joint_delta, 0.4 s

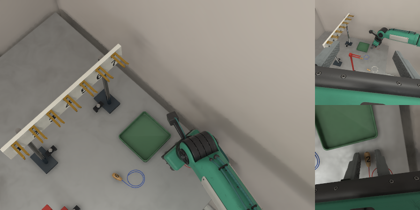R joints 21 -7 20 57 -9 -57 164, 648 -276 16, 33 0 -94, 2 -100 1, 29. L joints 30 53 -30 115 102 -49 133, 561 169 505, 31 -87 -38, -95 -29 -11, 110. Torso joints 931. Camera 467 -7 1181, 25 -26 -93, -66 -75 3

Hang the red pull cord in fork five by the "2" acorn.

R500500500500499499501471
